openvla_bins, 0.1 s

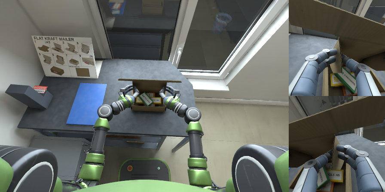R 130 -44 833, -19 -67 72, 97 -3 23, 0, tips 0 -9 144, 12 6 144, -12 9 145. L -70 -49 839, 27 -65 71, 96 11 -27, 0, tips 0 9 144, 12 -7 144, -12 -9 146. Base. Head 0 60. Camera 1699, 0 -50 -87

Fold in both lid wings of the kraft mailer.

129 137 131 134 129 124 0 128 128 128 128 128 128 128 128 128 127 137 131 135 129 134 0 128 128 128 128 128 128 128 128 128 128 128 128 128 128
